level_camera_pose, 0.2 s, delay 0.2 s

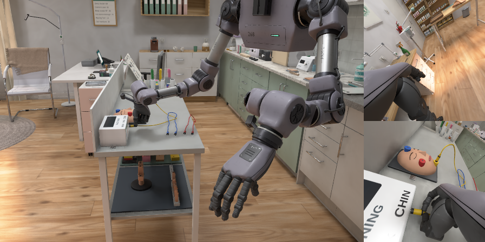R -231 524 1408, -20 95 -23, 16 26 95, 0, tips 14 41 107, 21 54 111, 5 45 63, -12 43 56, -28 40 51. L 124 376 556, 0 100 0, 84 0 55, 96, tips 15 12 123, 26 -105 124, 5 -106 125, -16 -106 122, -40 -102 103. Base. Camera 559, 0 33 94, 100 -1 0
R442631602480595477516526595000t500500500i500500500m500500500r500500500l500500500 L531594389500600500584500555096t500500500i500500500m500500500r500500500l500500500 B500500500

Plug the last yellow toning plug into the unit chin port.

R438630601478595477515527595000t504515491i499482486 L530594389500600500584500555096
